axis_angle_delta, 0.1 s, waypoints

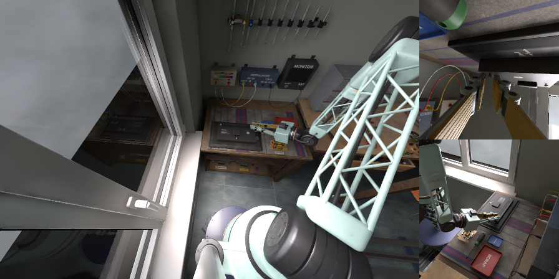R 707 -47 85, 46 80 -38, -87 50 0, 18. Camera 49 217 882, 54 5 -84, 9 -100 0

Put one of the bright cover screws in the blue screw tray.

position: 0.0 0.0 0.0; rotation: 0.36 -0.78 0.52 0.4; gripper: 0.0
